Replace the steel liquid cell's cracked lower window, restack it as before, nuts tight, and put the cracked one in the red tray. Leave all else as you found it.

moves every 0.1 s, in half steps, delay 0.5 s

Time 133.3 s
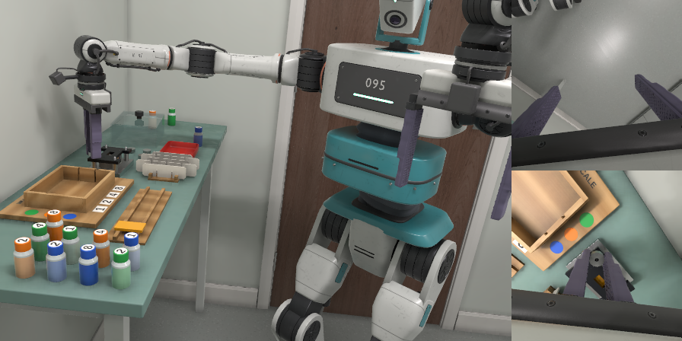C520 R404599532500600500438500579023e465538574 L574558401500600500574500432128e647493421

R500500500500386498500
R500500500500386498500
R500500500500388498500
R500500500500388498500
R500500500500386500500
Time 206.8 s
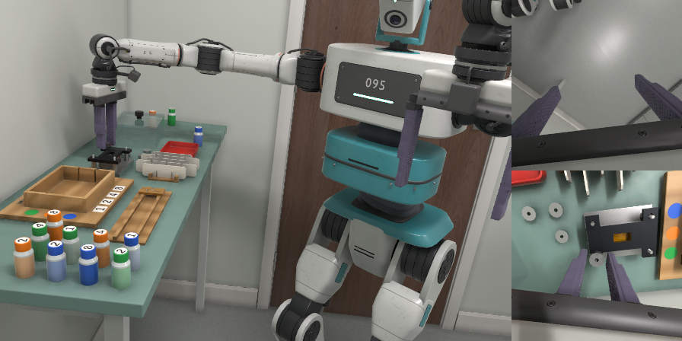C520 R405599554500600500477500403033e470538592 L574558401500600500574500432128e647493421

hold
hold
hold
R500500500500546500500
R500500500500594500500e498494498 Le500500500
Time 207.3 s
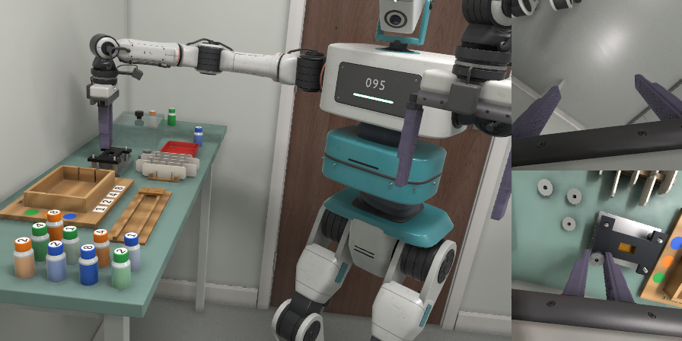C520 R405599554500600500507500400023e470538592 L574558401500600500574500432128e647493421

R500500500500610500500
R500500500500610500500
R500500500500610500500
R500500500500610500500
R500500500500610500500
R500500500500610500500
R500500500500610500500
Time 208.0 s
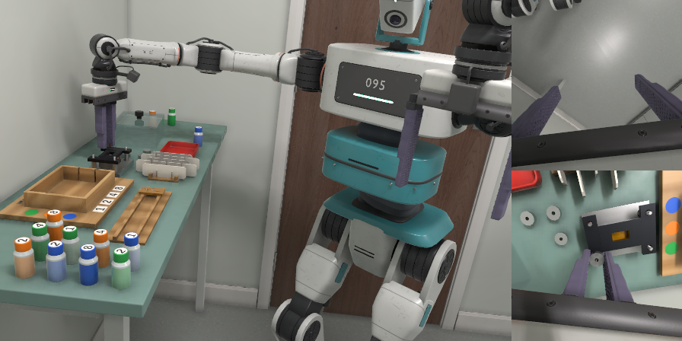C520 R405599554500600500452500412023e470537592 L574558401500600500574500432128e647493421

R500500500500610500500
R500500500500610500500
R500500500500608500500e498494502
R500500500500608500500
R500500500500610500500
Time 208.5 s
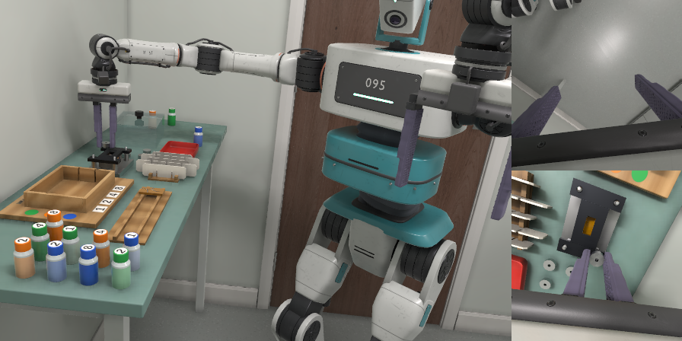C520 R405599554500600500400500498023e470538592 L574558401500600500574500432128e647493421

R500500500500610500500
R500500500500610500500
R500500500500610500500
R500500500500610500500
R500500500500610500500
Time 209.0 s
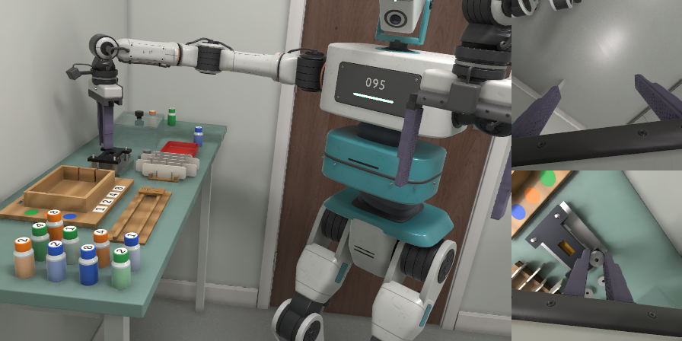C520 R405599554500600500440500580023e470537592 L574558401500600500574500432128e647493421

R500500500500608500500
R500500500500592500500
R500500500500574500500
R500500500500556500500
R500500500500542500500e498494500
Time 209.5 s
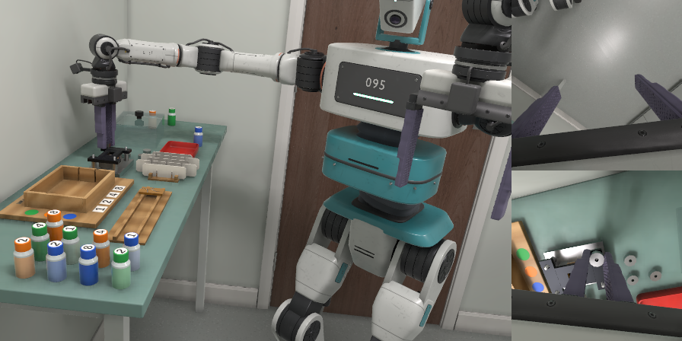C520 R405599554500600500550500587023e470538592 L574558401500600500574500432128e647493421

R500500500500528500500
R500500500500516500500
hold
hold
R500500500500504500511
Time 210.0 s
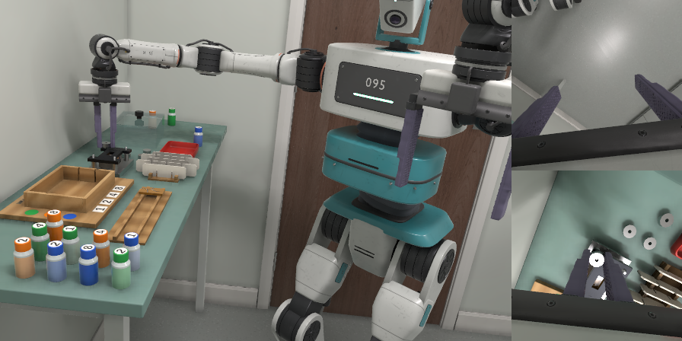C520 R405599554500600500595500530023e470539592 L574558401500600500574500432128e647493421

hold
hold
hold
hold
hold
hold
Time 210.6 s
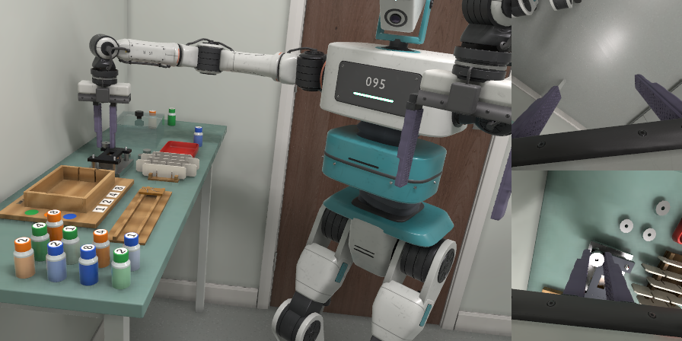C520 R405599554500600500599500514023e470538592 L574558401500600500574500432128e647493420

hold
R500484500
R502470502500492500500
R517468519500454500500
R533476541500410500500
R551484564500390500500
R564494577500386500500
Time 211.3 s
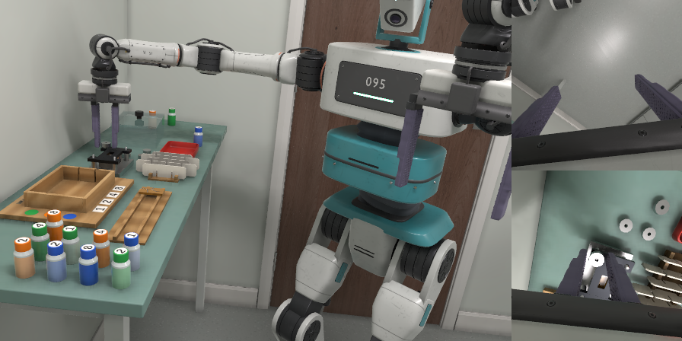C520 R405599554500600500599500512034e470538592 L574558401500600500574500432128e647493420

R564500577500386498500
R557508569500386498500e553500568
R546534554500384498500e546502556
R535556541500384498500e537502541
R520554524500386498500e522500524
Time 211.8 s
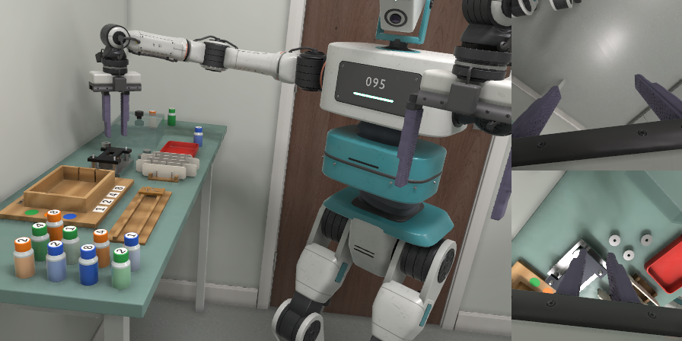C520 R412593563499600500577501564034e475536603 L574558401500600500574500432128e647493420

R507542509500396498500e507500509
R502522502500438500500e502500502
R500508500500480500500e500500500
R500500500500496500500e500500500
Re500500500
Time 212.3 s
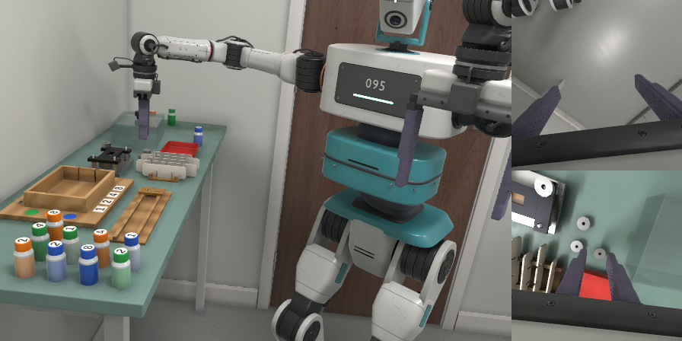C520 R426599580500600500477500597034e489536621 L574558401500600500574500432128e647494421

hold
hold
hold
R500518500
R500532500
